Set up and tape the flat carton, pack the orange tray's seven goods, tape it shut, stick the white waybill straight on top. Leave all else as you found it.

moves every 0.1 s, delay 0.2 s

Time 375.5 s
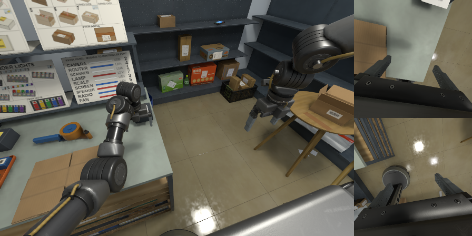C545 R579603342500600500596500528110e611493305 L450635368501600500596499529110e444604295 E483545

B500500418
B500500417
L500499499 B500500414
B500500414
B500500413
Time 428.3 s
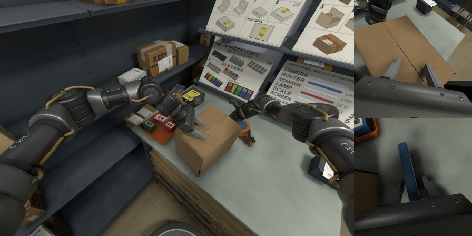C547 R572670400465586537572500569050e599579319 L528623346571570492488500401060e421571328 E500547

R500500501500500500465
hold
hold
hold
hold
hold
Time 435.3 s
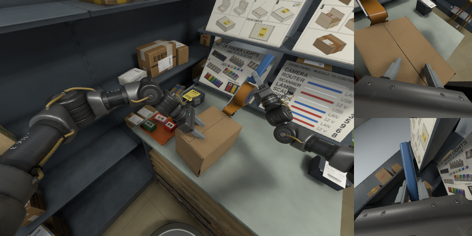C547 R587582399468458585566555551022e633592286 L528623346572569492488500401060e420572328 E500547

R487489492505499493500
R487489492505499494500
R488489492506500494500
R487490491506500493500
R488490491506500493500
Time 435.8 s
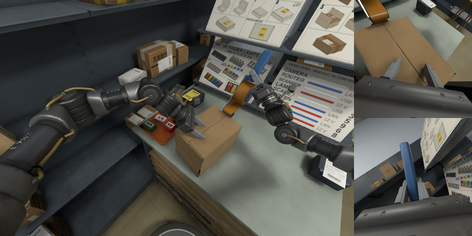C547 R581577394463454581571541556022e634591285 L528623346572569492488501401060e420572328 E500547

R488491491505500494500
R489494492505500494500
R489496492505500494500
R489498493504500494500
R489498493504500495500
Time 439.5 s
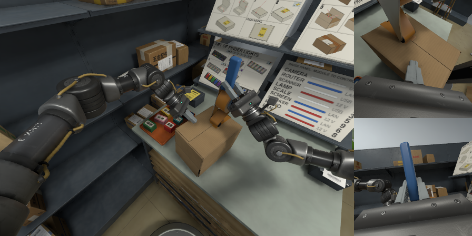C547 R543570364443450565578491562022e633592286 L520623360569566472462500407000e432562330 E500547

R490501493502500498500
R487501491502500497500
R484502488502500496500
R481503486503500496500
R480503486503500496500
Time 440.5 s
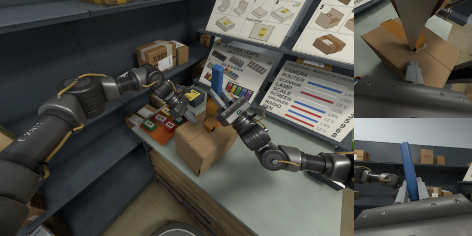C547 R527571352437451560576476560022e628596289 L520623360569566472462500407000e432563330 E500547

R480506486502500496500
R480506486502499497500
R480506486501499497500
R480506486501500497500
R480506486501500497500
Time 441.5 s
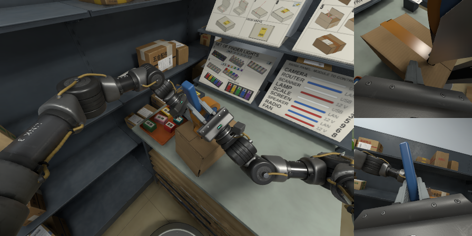C547 R508572337431454555572459556022e618604293 L520623360569566472462500407000e432562330 E500547

R481504487502500498500
R480504486502500497500
R480503485501499497500
R480503485502499497500
R478504484503500496500
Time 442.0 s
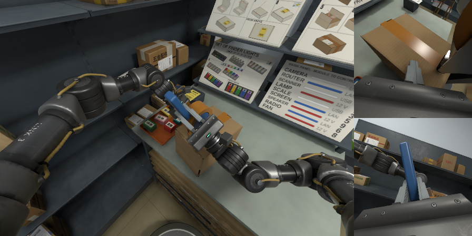C547 R498574330428456553569451553022e610609295 L520623360569566472462500407000e432562330 E500547

R468510476510500488500
R457518467516500479500e471511507
R453529465520500474500e471511506
R456540467521500473500e475510503
R463549472522499473500e481509499
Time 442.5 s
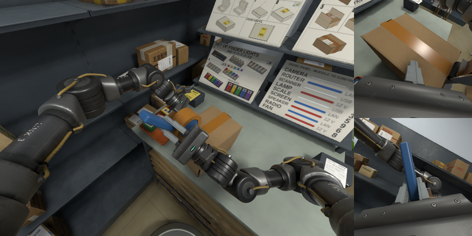C547 R481579316419465547556429544022e596617297 L520623360569566472462500407000e432562330 E500547

R470552476521499473500e485509498
R480549484517500477500e491507497
R489541492513500483500e496503498
R497527498508500490500e502499499
R502512502
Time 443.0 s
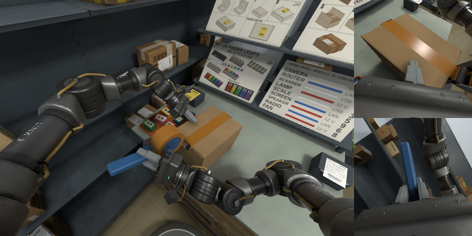C547 R466600305409486539522404517022e589621295 L520622360569566472462500407000e432562330 E500547

R503504503
hold
hold
hold
R503504503
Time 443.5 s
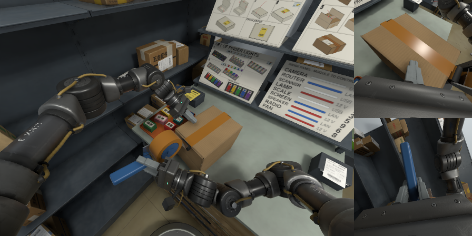C547 R466608304408491538514402511022e591621295 L520623360569566472462500407000e432562330 E500547

R504509504
R504512504
R502512503
R502512502
R502512502
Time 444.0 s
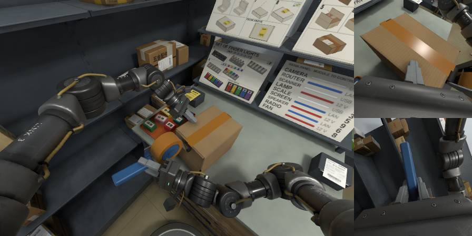C547 R466612304408490538515402512022e591622293 L520623360569566472462500407000e432562330 E500547

R502511503
R503506504499500501500
R511483511491500512500
R521457518482500523500e511496500
R531444525477501529500e515494500
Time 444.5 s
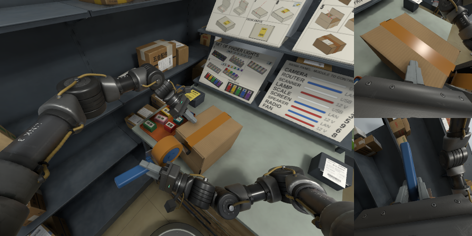C547 R468614305408487538521404517022e593623291 L520623360569566472462500407000e432562330 E500547

R535446529477500529500e516494499
R535457529480500526500e515495496
R530468524485500521500e512496496
R519482515491501513500e506498497
hold
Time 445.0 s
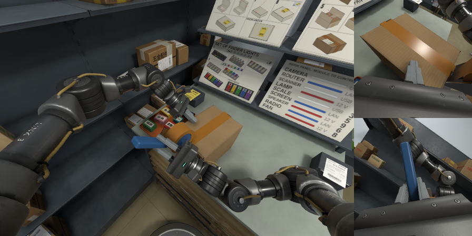C547 R483591317421462548559435548022e600621290 L520622360569566472462500407000e432562330 E500547

hold
hold
R493496493501499499500 L500485499
R489490485500498500500 L500467499
R491476477498498502500 L500467500
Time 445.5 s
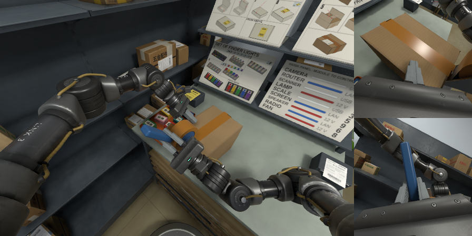C547 R484589318423460549562439549022e599621289 L520621359569567472462499407000e431562330 E500547

R499462475497498503500 L499485498
R508454492498496501500e501484519
R514456516499493498500e522453541
R519461537500490494500e544419552
R522467547500489491500e556399543
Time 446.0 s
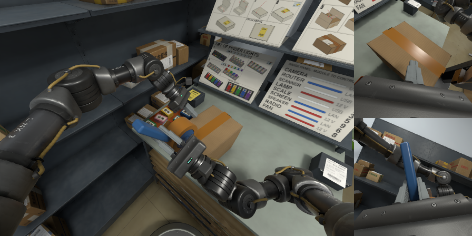C547 R485572313420461546560443556022e599617296 L520613359569567472463500407000e430557331 E500547

R525473552499488489500e560393526
R528479552497488487500e553400508
R531486553495488484500e543413496
R534491556492489481500e533426490
R536501557490492480500e521443490
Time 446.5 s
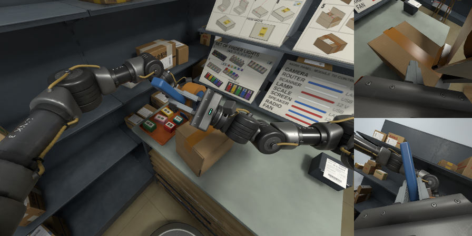C547 R497560337407478529536438570022e623570306 L520613359569567472463500407000e430557330 E500547

R539508557488494479500e512452494
R540517553486497478500e504460497
R540524549484499477500e497466502
R540532545484503478500e493474505
R539539542484506479500e489477508
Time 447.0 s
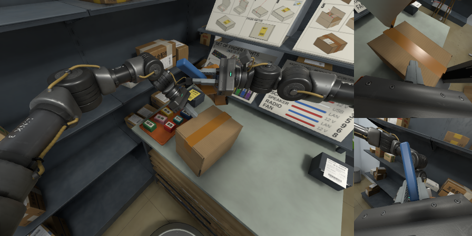C547 R516565364403517520509450586022e628547304 L520612359569567472463499407000e430556330 E500547

R538547537484509480500
R538551534484511481500
R537555530484513482500
R535557527485515483500
R533558523487516484500
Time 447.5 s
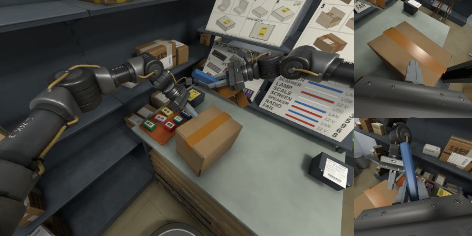C547 R534586381416549522509472596022e624542307 L520613359569567472463499407000e430557330 E500547

R532559521488517486500e485508512
R532562518488518488500e485513512 Le500500500
R531562517489519489500e486517512
R530563514490520489500
R529563513491520490500
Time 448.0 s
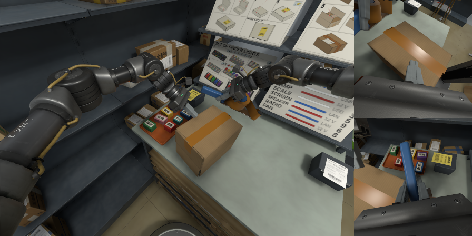C547 R552619393438573529536493593022e615548314 L520613359569567472463500407000e430557330 E500547

R527564510492519492500
R526565508493519493500
R524564505494518494500
R521560504495517494500
R515549502496512495500e481529505
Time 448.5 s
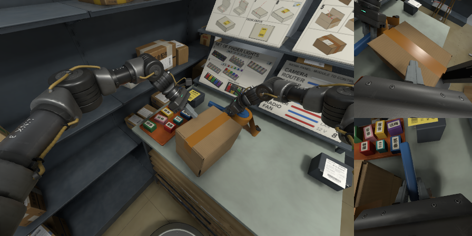C547 R566650398457583535564500577022e608564318 L520614359569567472463499407000e430557330 E500547

R507536500498506497500e484521505
R502526499
R500521498499501499524
R499513498
hold
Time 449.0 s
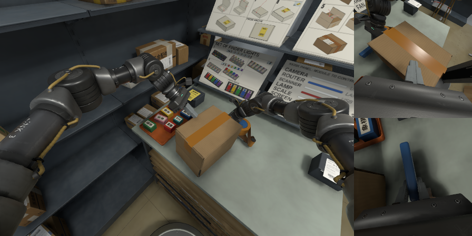C547 R571668399464586536572501569022e601576319 L520613359569567472463499407000e430557330 E500547

R500500499
R500501499500500499500
hold
R500501499
hold
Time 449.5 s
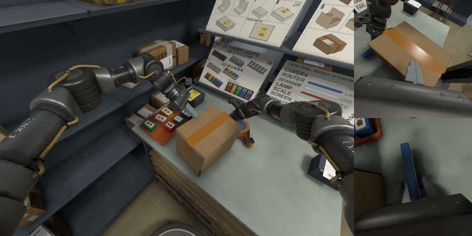C547 R570669399465586536572501569046e600576319 L520613359569567472463500407000e430557330 E500547

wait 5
R500499499
hold
hold
hold
R501482500 L487500485
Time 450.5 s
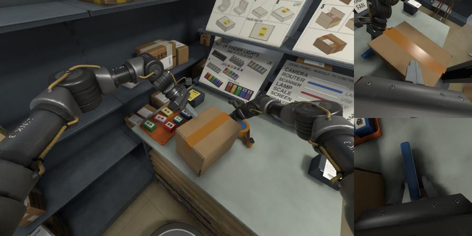C547 R570669399465587536572501569046e600576319 L520613359569567472463500407000e430557330 E500547

R501463500 L474500471
R500451500 L465499462e441512490
R497450499 L464498460e445509488
R499451499 L466499461
R501456500 L470500465
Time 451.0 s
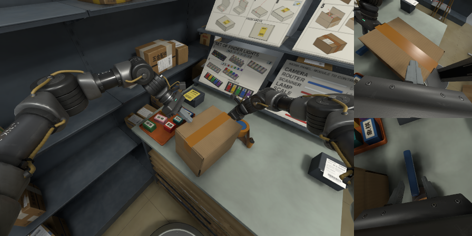C547 R571655399465586536573500569046e607565318 L510613348569567473463500407000e410561327 E500547

R502472501e505478499 L481501477
L492501490
R499499500
hold
hold
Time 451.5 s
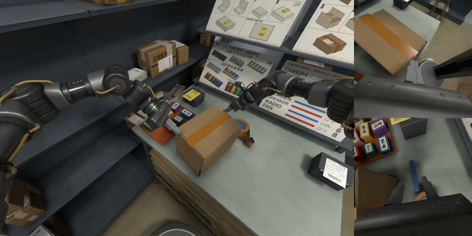C547 R571640399465587536573501569046e610556318 L500613337569567473463500407000e398563323 E500547

B500500498
B500500491
B500500480
R502501500 B500500469
R503501499 B500500459
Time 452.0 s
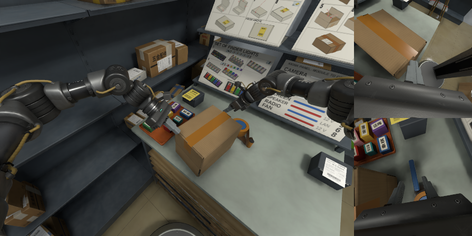C547 R571640399465587536573501569046e612556317 L500613337569567472463500407000e400563324 E500547

B500500451
R502499499 L502499499 B500500442
B500500434
B500500429
R501500499 B500500424
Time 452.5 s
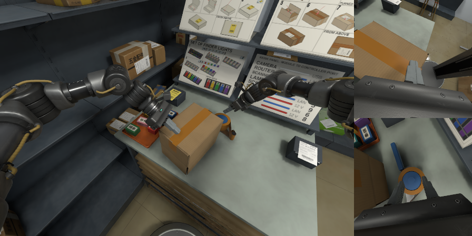C547 R571641399465587536573501569046e613556314 L500613337569567472463500407000e401563326 E500547

B500500421
B500500418
B500500417
L500500499 B500500417
B500500420
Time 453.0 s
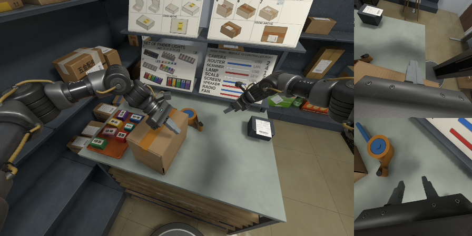C547 R571641399465587536572501569046e614556313 L500613337569567472463500407000e402563326 E500547

B500500424
B500500430
B500500434
B500500442
B500500451
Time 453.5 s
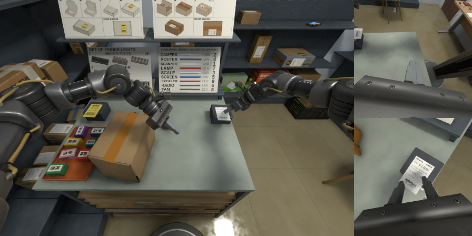C547 R571641399465587536572501569046e613556314 L500613337569567472463500407000e401563326 E500547

B500500460
R498500501 L498500500 B500500470
B500500481
R497499500 B500500491
R497499500 L497500500 B504500506
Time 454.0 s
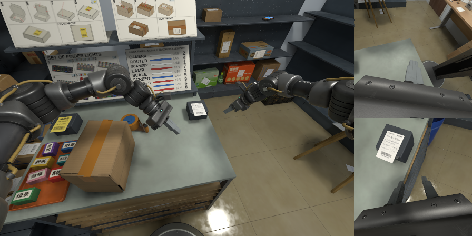C547 R571641399465586536573501569046e610556317 L500613337568567472463500407000e399563324 E500547

L498499500 B510500524
R497501502 B515501538
L497501503500500499500 B516501540
B512500528
R501499499
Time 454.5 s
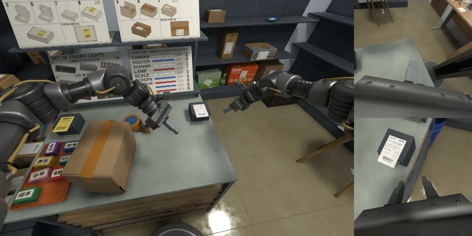C547 R570641399465586536572501569046e608556320 L500613337568567472463500407000e396563323 E500547

L504498495
R505497495
hold
L498501503
hold
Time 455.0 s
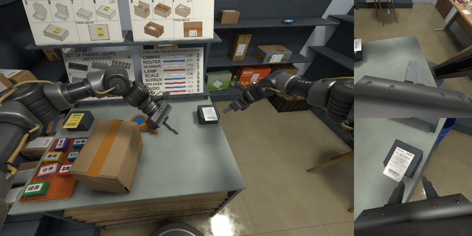C547 R570640400465586536573501569046e609556319 L500613337569567472463500407000e397564324 E500547

hold
hold
hold
hold
hold
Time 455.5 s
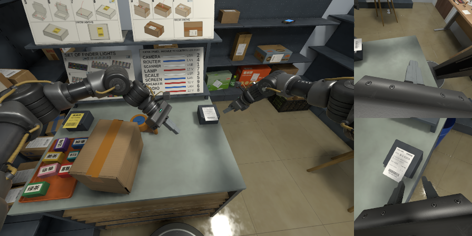C547 R571641399465587536572501569046e610556318 L500613337569567472463500407000e398564323 E500547

L480484501501505496511
R496500498500499501503 L461468501503509492519
R479500486503497505500 L447462503503507492500
R458500474505493510507 L442468504501502496523
R447501467506491513500 L440474506498496500500
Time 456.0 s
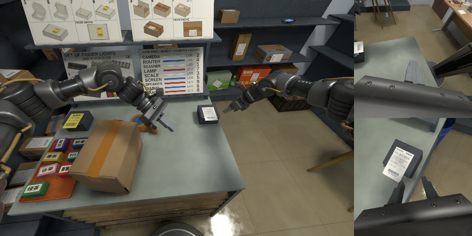C547 R569641398464586536572501570049e611557316 L490605337571563469456505410010e388559319 E500547

R446501466506491514503e515517489 L440479506496491502506
R446502466506491514500e511518490 L439484506494487503500
R445501466507491514503e507520492 L436488505493485503506
R444501465507490514500 L435492502491483503500
R445501465506491514504 L435496500490481503506
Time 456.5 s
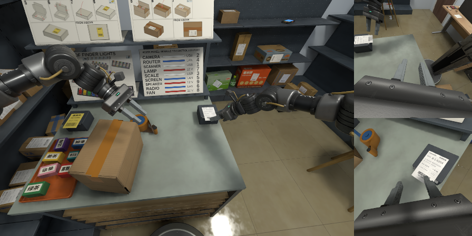C547 R543642383442572537560508580059e618565311 L460594341574562475468500405037e367552304 E500547

R446501465506491514500 L437501498489480502500
R446501465507491514503 L438507497488481501507e471500462
R446501465507490514500 L439514496488482499500e476501462
R446501465506490514503 L441519495489484498506
R446501465506490514500e480530501 L443527493490488497500
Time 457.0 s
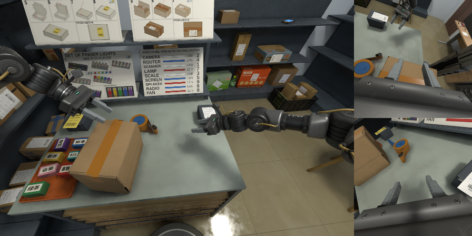C547 R516642366422552534545510589066e616579309 L428594340578562489500482402050e352552285 E500547

R447501465506491514503e477531501 L447533492492493496507
R448500466507491514500e474532500 L453539493496497495500
R448501465506491513504e471534499 L458544494500501493507e504506507
R449500465506491513500e468534498 L464549494506505491500e510508518
R449500465506491514503e465533497 L470552494511508490507e517513528
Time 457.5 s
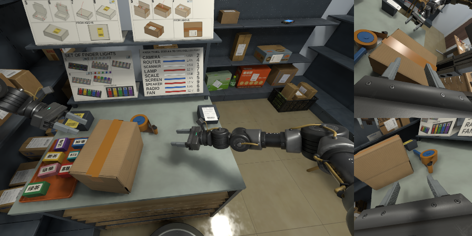C547 R489643348407529523527508596076e604595310 L402610337584554494513469406069e349556279 E500547

R448500465507491514500e460533495 L479556493516509488500e519524527
R448501466506492513500e457531494 L488557493519509488500
R447501473505494510500e453526496 L507548491518507490500
R448500481503495507500 L522534491514505492500
R465499491502497504500 L521517494508502495500
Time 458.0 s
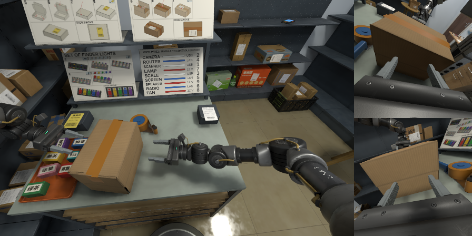C547 R466643333401507512512503599079e589607308 L390634334591540492497487401077e355564289 E500547

R487499497 L510506498503500499503
hold
R502500500
hold
hold
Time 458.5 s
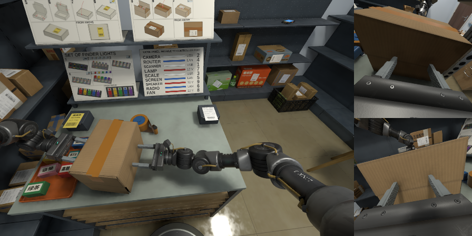C547 R452643328400500507507500600079e575613307 L396643332594534493493500400080e355573286 E500547

L499500500
hold
hold
hold
R496500504 L506500503
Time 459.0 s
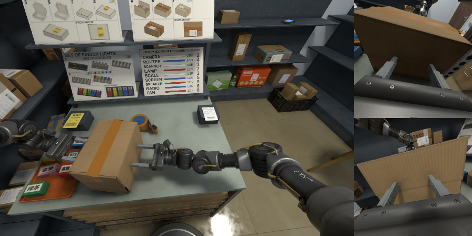C547 R452643328400500507507500600079e576613307 L396643332594534493493500400080e355573286 E500547

R492500507500501500500 L511500506500501499500
R490499506 L512500505
R492500503 L510500503
R493500501 L508500500
R494500500 L507499499
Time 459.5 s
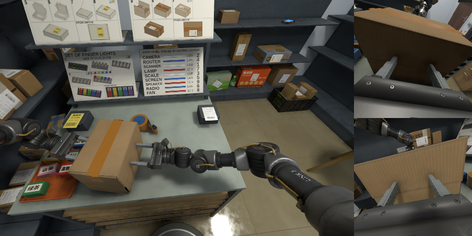C547 R449643330400500508508500600079e572613307 L400643334594534492492500400080e356574287 E500547

R494500500
R494498500 L506499500500500500500
R494491500502500500500 L506492500502500500500
R495481500506500500500 L506483499505500499500
R494474499513500499500 L506477499513500498500
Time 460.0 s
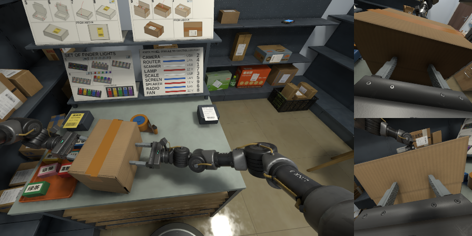C547 R448643330400500508508500600079e572613308 L401642334594535493492500400080e355573286 E500547

R494472498520499499500e499480515 L506475498520499497500
R494473498524499499500e497478516 L506475498524500496500
R494474499527499499500 L506476499526500495500
R494476500531499499500 L506478499530501494500
R494478500535499498500 L507481498535502492500
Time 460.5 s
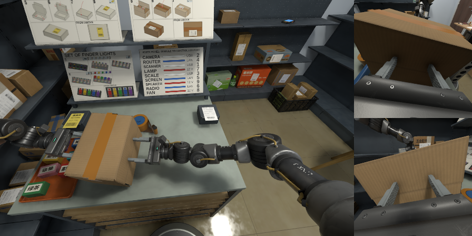C547 R448632330400500507507471596079e574604315 L401631333595532503493529404080e347571271 E500547

R494482499539499498500 L507485498539505491500
R494488498541499498500e491482511 L507490498542507490500
R494496499542499499500e488485509 L507497498542509491500
R495501499542498499500 L508503498542511492500
R495504500542498498500 L508506498542512493500
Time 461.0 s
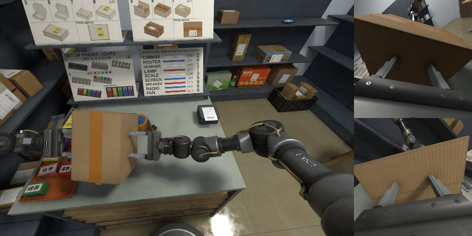C547 R448624331400501506503420560079e573594320 L401624333599512512497580440080e345574263 E500547

R495505500543498498500 L508507498543513495500
R495505499543499498500 L507507498543514498500
R494505498543499499500 L506507498542514500500
R495505499542499499500 L505506498542513503500
R495505500542498499500e490499501 L505507497542513505500
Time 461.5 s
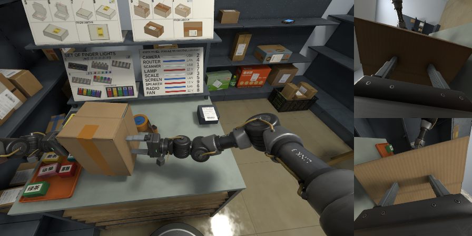C547 R448627330400500504500400499079e570592321 L401626332600500497500600501080e349578272 E500547

R494506499542499499500e493505498 L505508498542511506500
R494509499542499499500e492505498 L505511498542510507500
R494513499543499499500e492509496 L505515498542507508500
R494517499542499499500e489510495 L505519498542505508500
R494520498537500499500e490515493 L505523498537503506500
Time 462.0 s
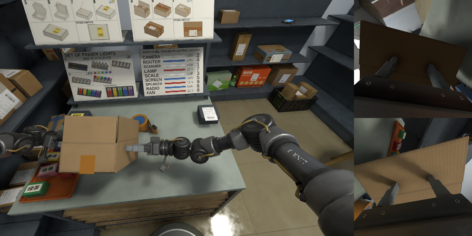C547 R448631330400499501500426433079e567593321 L401630331597515482501574567080e352572282 E500547

R494521498531500499500e489515492 L505523498531502505500
R494523498525500500500 L505525498525501503500
R494522499522500500500 L505524499522500502500
R494523498518500500500e489518489 L506525499518500501500e501511498
R494522499515500500500e489519488 L505525500516499501500e501513496
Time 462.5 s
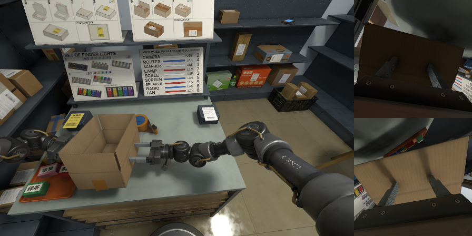C547 R448643330400500499501479402079e563601316 L400642330594532493500521598080e353568284 E500547

R494523498510500500500 L506525499511499501500e502517496
R494520499507500500500 L506523499507499501500e503517497
R494513499 L506516499
R494504499
hold
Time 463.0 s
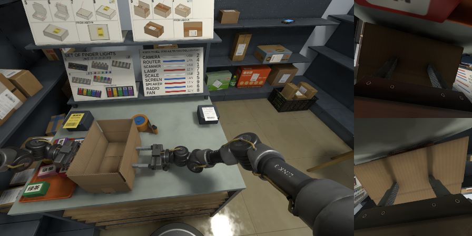C547 R448654331400501498502500400079e559609311 L400653330594534501499501600080e353575282 E500547

hold
E502500
E518500
E547500
E581499
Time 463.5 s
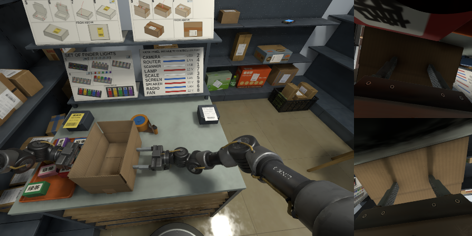C547 R449655331400501500500500400079e560609310 L402654331594535500500500600080e354575284 E501547

E610498
L506500499500500499500 E627498
E629498
E614498
E584498
